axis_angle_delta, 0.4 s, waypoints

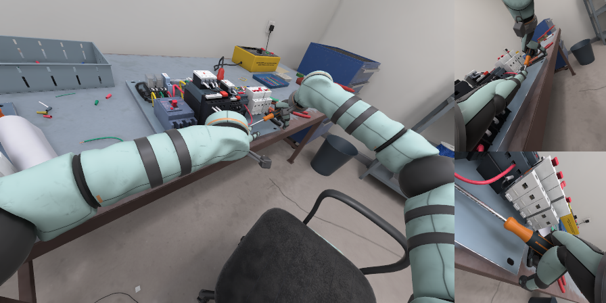R 715 -508 29, -3 -28 -96, 99 -12 0, 3, tips 4 14 103, 16 27 68, 3 34 57. L 622 -301 6, 10 -32 -94, -76 58 -28, 25, tips 47 -87 63, 22 -121 81, 3 -129 86. Base. Head -28 15. Camera 348 -47 314, 60 -45 -66, -41 -88 24

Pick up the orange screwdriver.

right position: 0.0 0.1 0.1; gripper: 0.2; thumb: -0.3 0.1 0.0; index: 0.0 0.1 -0.3; middle: 0.5 0.2 -1.1
left position: 0.0 0.0 0.0; rotation: 0.64 -0.55 0.53 0.1; thumb: 0.1 0.0 0.0; index: 0.0 0.0 0.0; middle: 0.0 0.0 0.0
base: 0.0 0.0 0.0
head: 0.0 0.2
